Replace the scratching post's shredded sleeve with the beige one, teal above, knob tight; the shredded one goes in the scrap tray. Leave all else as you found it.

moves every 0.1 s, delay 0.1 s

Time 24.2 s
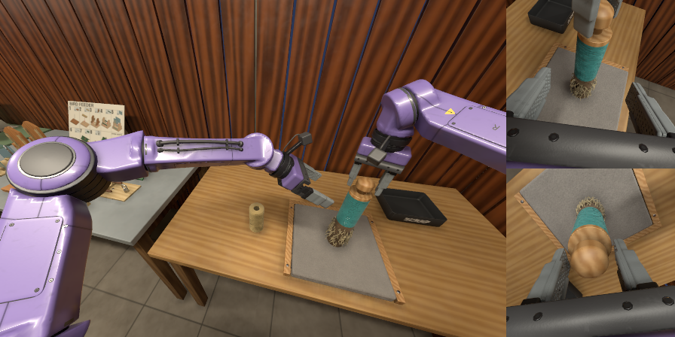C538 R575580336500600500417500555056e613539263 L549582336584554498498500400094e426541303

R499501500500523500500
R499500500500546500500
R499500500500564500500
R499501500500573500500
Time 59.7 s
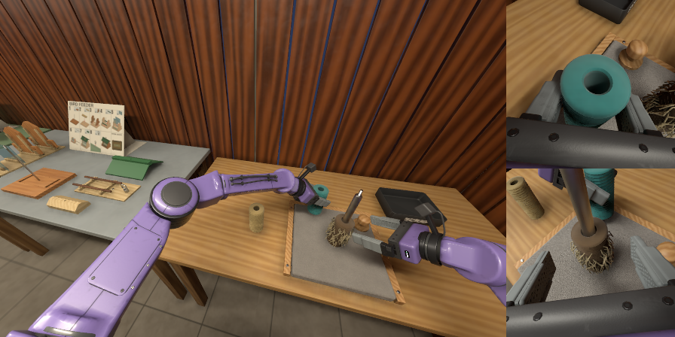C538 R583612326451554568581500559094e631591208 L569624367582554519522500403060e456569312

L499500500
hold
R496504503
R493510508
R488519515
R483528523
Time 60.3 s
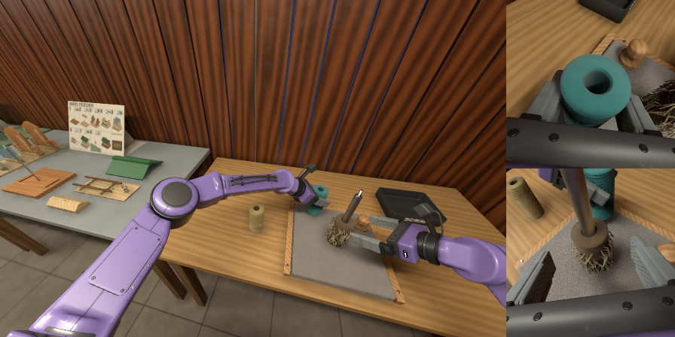C538 R582613327451554568581500559094e631590209 L569624367582554519522500403060e456570312

R480534527 L499503500
R479536529 L499509500
R480532526 L499514500
R483525522 L499516500
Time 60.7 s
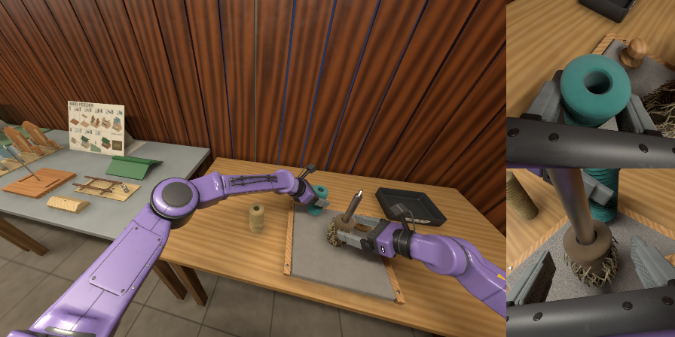C538 R576623334450554568581500559094e634583220 L569625367582554519522500403060e456570312

R488516516 L499513499
R492508509 L499508499
hold
hold
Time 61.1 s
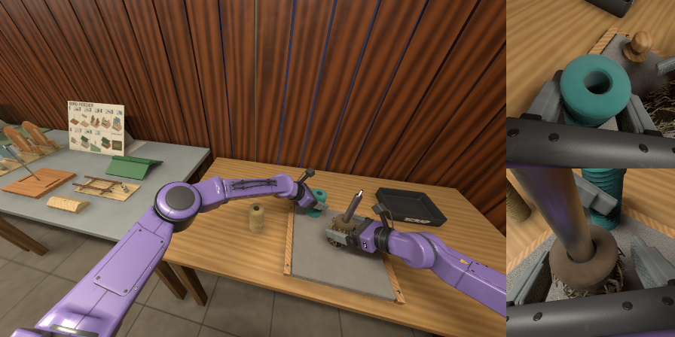C538 R572629340450554568581500559094e635576230 L569629367582554519522500403060e457573312

R499501500500500500460 L499501500500500500534
R499500500500500500460
R499500500500500499460 L499501500
R499499500500500499460
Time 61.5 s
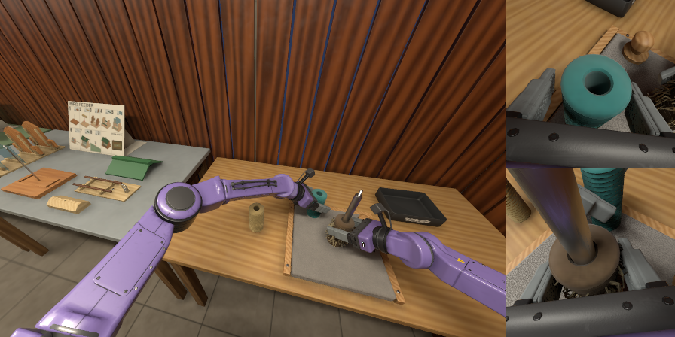C538 R572630340450554568581500559061e635576231 L569629368582554519522500403094e457573312

R499499500501500499490
R499499501501500500490
R500493501501500500490 L494496499
R500481501500500500490 L486488497e485490503
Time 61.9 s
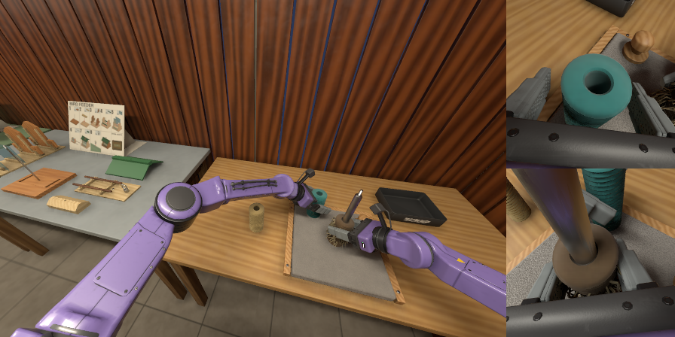C538 R572629340450555568581500559056e635576231 L569630367582554519522500403094e457573312

R499463501 L473477495
R499445501 L461465492
R499432501 L451460489
R499426500 L443459487
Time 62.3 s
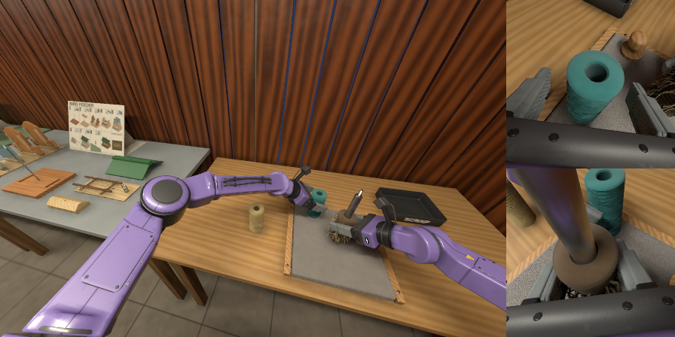C538 R572621340450555567581500559056e635577229 L562624366582554519523500403094e449568313

R499423500 L437466486
R499422500 L432474486500499500500
R499421500 L428483486
R499421500 L426489485e434488479
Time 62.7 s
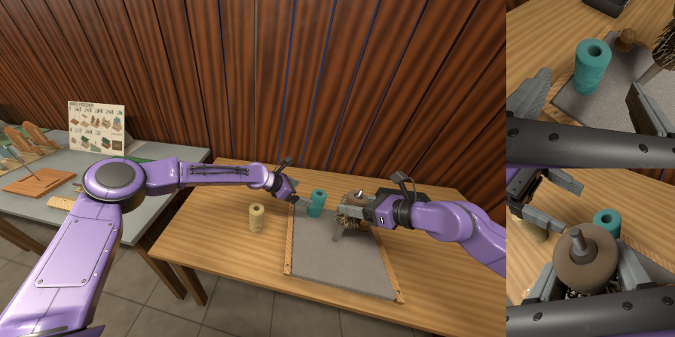C538 R572598340450555567581500559056e635575228 L544612362582554520523500403094e430555310

R499421500 L425492485499499500500e433495475
R499420500 L426493485
R503424502 L426495485
R511431505e495477512 L426497485500500500500
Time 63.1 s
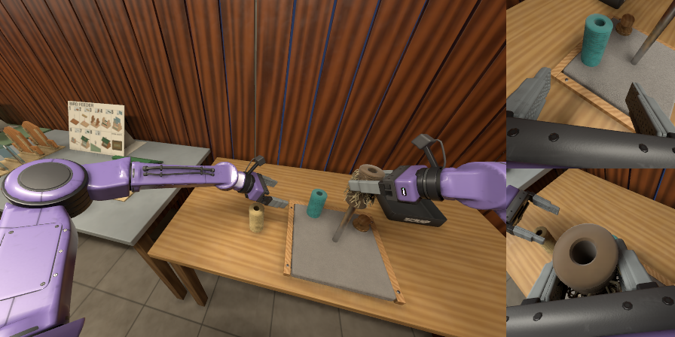C538 R572574340450555567581501559056e634567231 L521609357582554521525500403094e409552302

R526449510 L429508486
R544470517 L436522488500499500500
R558491522501502500500 L449534491
R567506526501506500500 L465537494
